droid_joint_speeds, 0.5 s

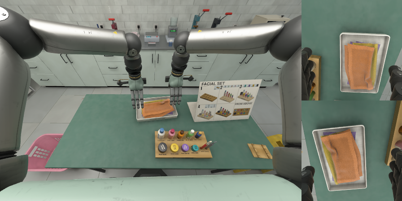R joints 115 24 -118 92 -72 22 -29, 572 -149 227, 0 0 -100, -100 -7 0, 126, tips 0 -75 145, 23 74 147, 0 73 146, -23 74 147. L joints 115 15 -115 93 -71 23 -11, 547 64 231, -1 -1 -100, 100 6 -1, 126, tips 0 75 145, 23 -75 147, 0 -74 147, -23 -74 146. Torso joints 784. Base. Camera 133 -3 686, 64 -1 -77, -2 -100 0

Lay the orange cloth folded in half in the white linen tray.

[0.22, 0.25, -0.01, 0.45, -0.02, 0.02, 0.16, 0.00, 0.000, 0.000, 0.000, 0.000, 0.000, 0.000, 0.000, 0.000, 0.000, 0.000, 0.000, 0.000, 0.11, 0.35, 0.05, 0.51, -0.04, -0.08, 0.14, 0.00, 0.000, 0.000, 0.000, 0.000, 0.000, 0.000, 0.000, 0.000, 0.000, 0.000, 0.000, 0.000, 0.001, 0.000, 0.000, 0.000]
